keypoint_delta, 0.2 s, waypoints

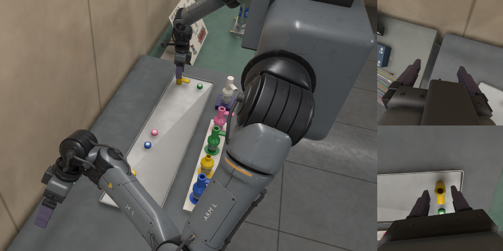R 43 941 1365, 0 100 0, 16 0 99, 53. L -286 788 491, -41 88 -25, 8 31 95, 94. Base. Camera 1010, 6 68 73, 100 -9 0

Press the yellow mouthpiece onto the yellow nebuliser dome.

R500530500501500500501500500 L501500501 B500500500
